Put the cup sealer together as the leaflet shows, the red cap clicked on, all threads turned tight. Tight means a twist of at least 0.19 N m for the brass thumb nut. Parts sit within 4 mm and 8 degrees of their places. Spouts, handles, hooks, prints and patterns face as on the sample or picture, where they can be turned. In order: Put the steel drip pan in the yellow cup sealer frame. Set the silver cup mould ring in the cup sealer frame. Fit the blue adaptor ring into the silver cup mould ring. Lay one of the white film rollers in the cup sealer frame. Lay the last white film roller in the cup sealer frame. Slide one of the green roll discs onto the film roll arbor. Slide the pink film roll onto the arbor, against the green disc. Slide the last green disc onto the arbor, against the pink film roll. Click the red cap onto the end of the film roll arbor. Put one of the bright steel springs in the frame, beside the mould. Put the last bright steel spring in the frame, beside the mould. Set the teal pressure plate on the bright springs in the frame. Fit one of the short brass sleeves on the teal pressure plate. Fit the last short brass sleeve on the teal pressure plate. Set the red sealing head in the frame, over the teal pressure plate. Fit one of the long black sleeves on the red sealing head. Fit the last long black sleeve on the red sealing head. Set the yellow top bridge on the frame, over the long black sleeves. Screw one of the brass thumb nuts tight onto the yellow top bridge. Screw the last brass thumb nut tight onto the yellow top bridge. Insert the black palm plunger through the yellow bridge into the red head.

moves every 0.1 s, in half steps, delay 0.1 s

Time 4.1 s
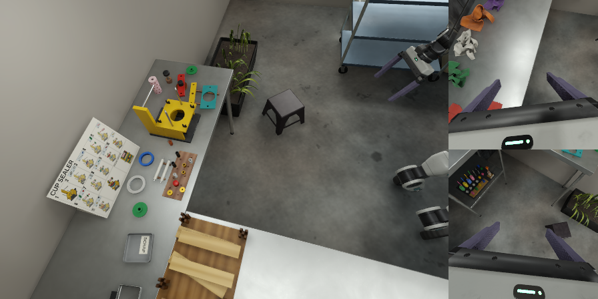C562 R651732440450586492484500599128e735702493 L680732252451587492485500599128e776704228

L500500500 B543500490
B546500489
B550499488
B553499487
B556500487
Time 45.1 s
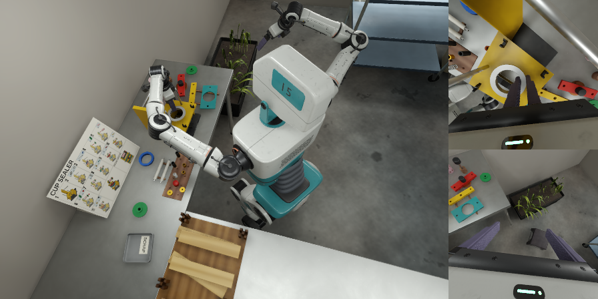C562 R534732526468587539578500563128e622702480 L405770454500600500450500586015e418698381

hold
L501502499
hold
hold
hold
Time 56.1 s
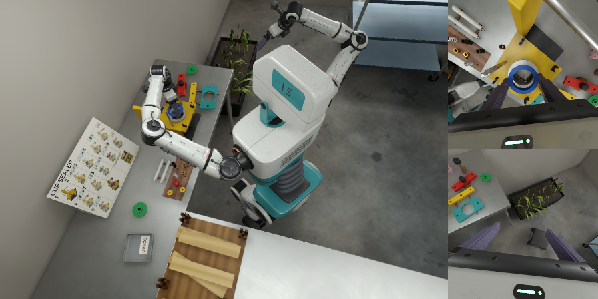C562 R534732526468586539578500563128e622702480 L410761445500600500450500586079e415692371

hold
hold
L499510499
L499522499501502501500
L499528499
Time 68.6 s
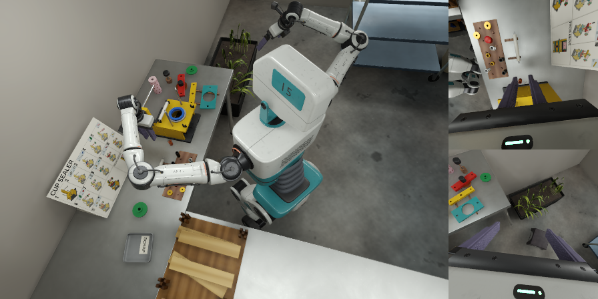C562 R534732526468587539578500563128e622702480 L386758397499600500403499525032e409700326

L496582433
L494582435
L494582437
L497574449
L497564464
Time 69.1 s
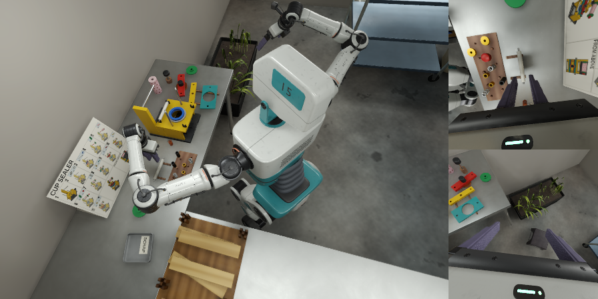C562 R534732526468587539578500563128e622702480 L385780380500600500403500525032e413711310

L498548483
L499532496500502500500
L500516500
hold
hold
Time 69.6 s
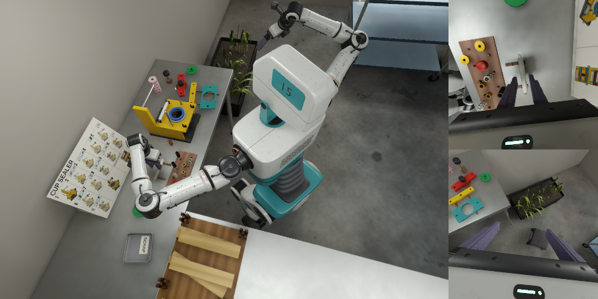C562 R534732526468587539578500563128e622702480 L385788378500600500403500526032e413713309

hold
L501510501
L501524501499500499500
L500536500e498494507
L500540500
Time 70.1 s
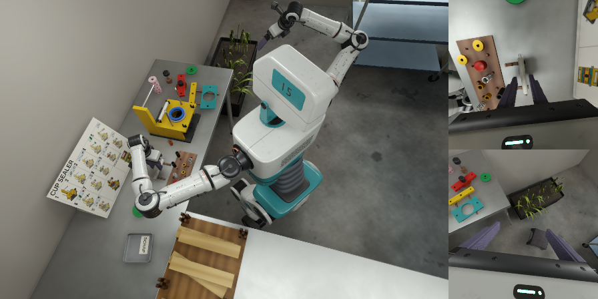C562 R534732526468587539578500563128e622702480 L385793378500600499403501526032e413713310

L500532500
L501524499
L500512500
hold
hold
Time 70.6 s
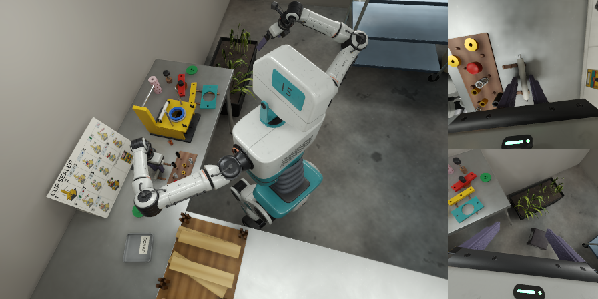C562 R534732526468587539578500563128e622702480 L385798378500600499403501526032e412713311

L500498500500500500468
hold
hold
hold
hold
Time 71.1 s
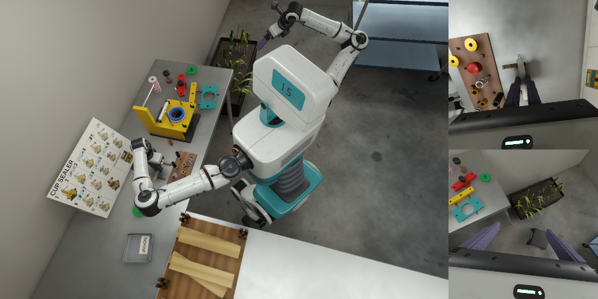C562 R534732526468587539578500563128e622702480 L385798378500600499403501526015e412713311

hold
hold
hold
L500488500
L501472501
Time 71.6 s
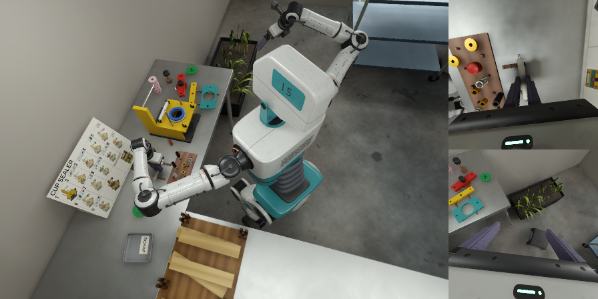C562 R534732526468587539578500563128e622702480 L385798378500600499403501526015e412713311

L512448513
L524430527
L541422541
L550424552
L554428559
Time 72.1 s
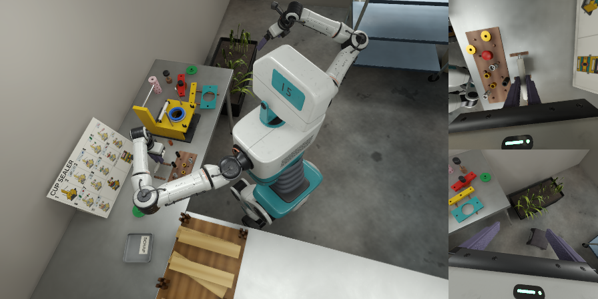C562 R534732526468587539578500563128e622702480 L393779386500600499403500526015e411709314

L555430563e488460549
L555436569e489456559
L555442575e491456568
L554450580e495454575
L553458584
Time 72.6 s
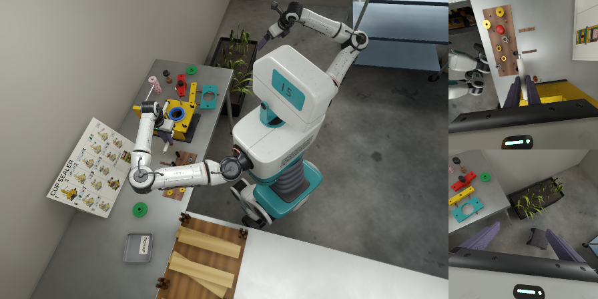C562 R534732526468587539578500563128e622702480 L409762406500600499403500526015e409697331

L550466590
L550476593
L548484597
L544492595
L537502588
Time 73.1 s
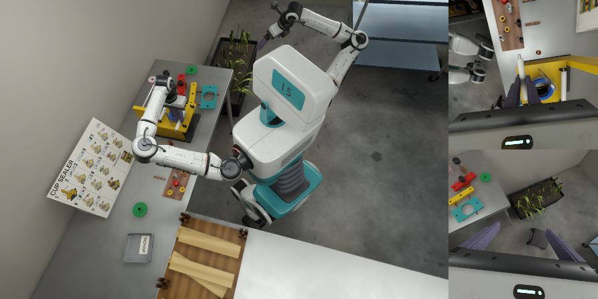C562 R534732526468587539578500563128e622702480 L421756429500600498403501526015e411690352

L529512571
L517520542e512500540
L505524514
L500514500
L497506497500498500500
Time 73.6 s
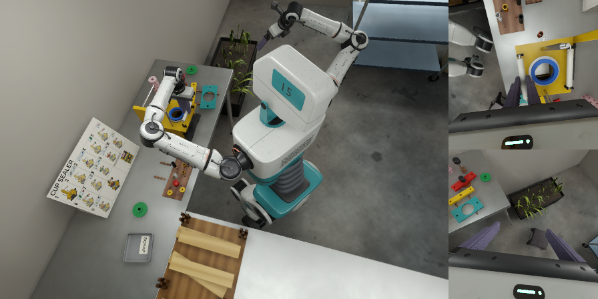C562 R534732526468587539578500563128e622702480 L427761441500600499403501526015e415690368

hold
hold
L500510500
L501520499
L500526497
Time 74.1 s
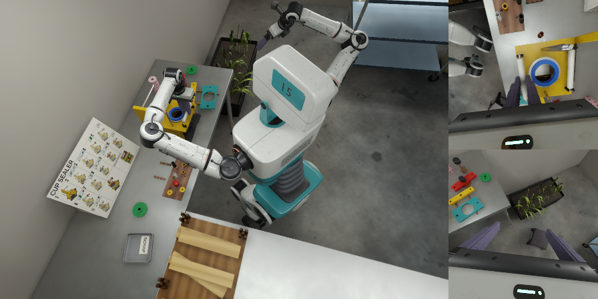C562 R534732526468587539578500563128e622702480 L426763441500600499403500525015e414691368

L500526500
L500524500
L500518500
L500510500
hold
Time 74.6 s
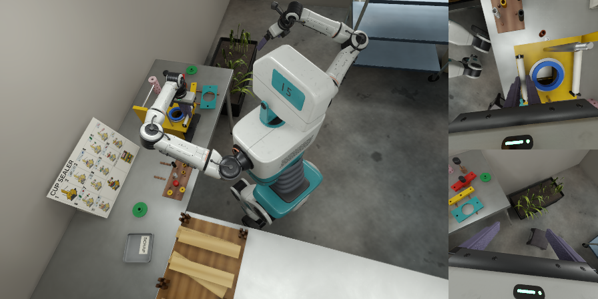C562 R534732526468587539578500563128e622702480 L426769441500600499403500525015e414694368

hold
L500500500500502500510
hold
hold
hold
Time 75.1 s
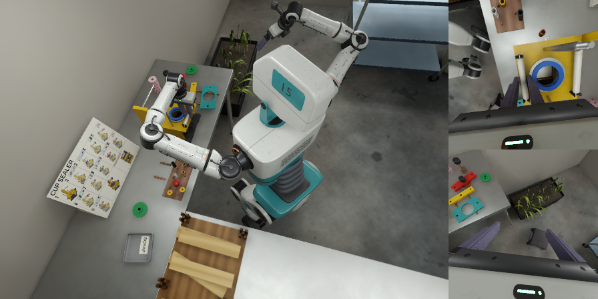C562 R534732526468586539578500563128e622702480 L426769441500600499403500526025e414694368

hold
hold
hold
hold
hold
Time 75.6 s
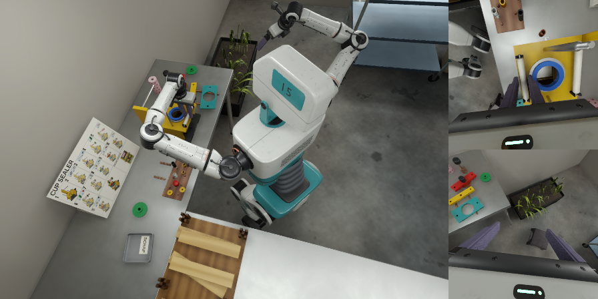C562 R534732526468587539578500563128e622702480 L426769441500600499403500526025e414694368

hold
hold
hold
hold
hold
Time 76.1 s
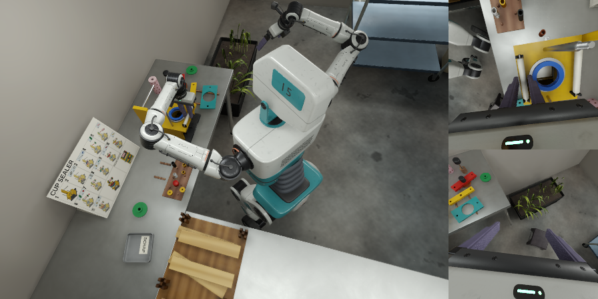C562 R534732526468587539578500563128e622702480 L426769441500600499403500526025e414694368

hold
R500494500500500500481 L500486500
R500488500500500500462 L499470499
R500486500 L495448491501506504500
R500486500 L488432481502514509500
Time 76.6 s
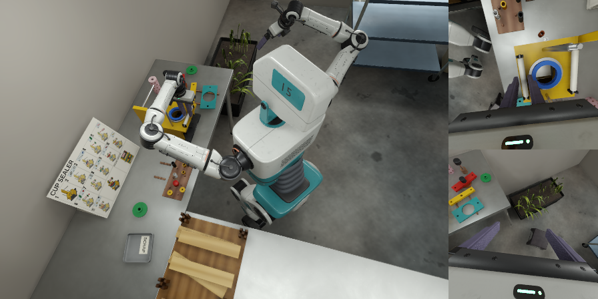C562 R534730526468587539578500563128e622702480 L426764441500600499404500527025e414693368

L482432468502522511500
L475444458504530513500
L472450455505532514500
L474452454504532516500e497482438
L475452455504534516500e500484441
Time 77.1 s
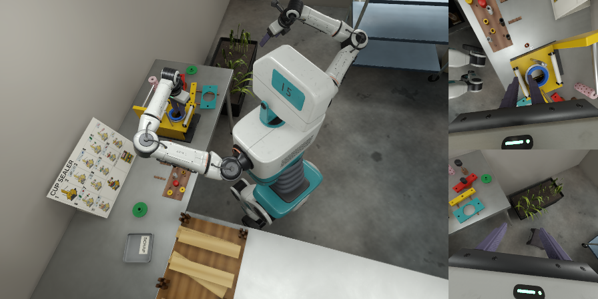C562 R534729526468586539578500563090e622701480 L419747429487599506416485552025e413685352

L474452456504534516500
L469454458504532516500
L468458459505532514500
L465462462504532516500
L462466464502532514500
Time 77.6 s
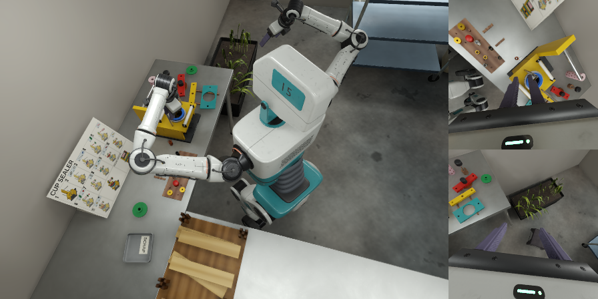C562 R534729526468587539578500563090e622701480 L412735419477596516437473572025e412686338

L458470468504532516500
L453476470504532516500
L449478471504532516500
L446482474505534514500
L443486476505534514500
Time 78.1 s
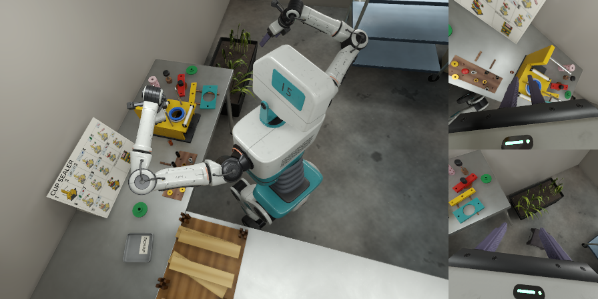C562 R534729526468587539578500563090e622701480 L399728410470591528467462586025e412692323

L443490479504530516500
L455494484504524513500
L469498490502516509500
L482500495501508504500
L494500500
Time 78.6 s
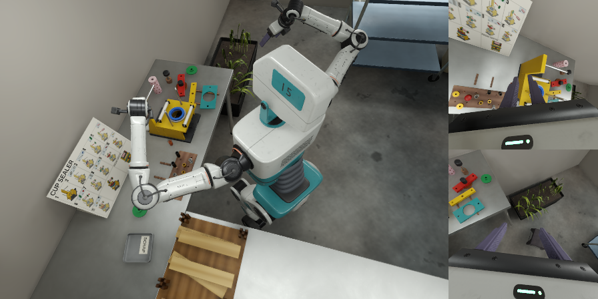C562 R534729526468586539578500563090e622701480 L387726406468586539491456590025e414701312

hold
hold
hold
hold
B500500502
